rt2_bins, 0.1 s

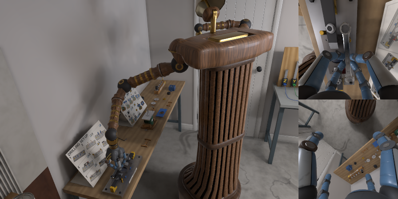R 497 -229 532, 0 0 -100, 71 71 -1, 195, tips 0 -110 179, 109 0 179, 0 109 179, -109 0 179. L 4 830 69, 0 -1 -100, 2 100 -1, 21, tips 0 19 178, 24 -2 177, 3 -22 178, -18 3 177. Base. Camera -1193 1048 1195, 82 -35 -46, -43 -90 -8

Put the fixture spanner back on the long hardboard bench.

0 128 128 128 128 128 128 0 128 128 128 128 128 128 128 128 128 128 128 128 127 126 137 128 128 112 247 128 128 128 128 128 128 128 128 128 128 128 128 128 128 128
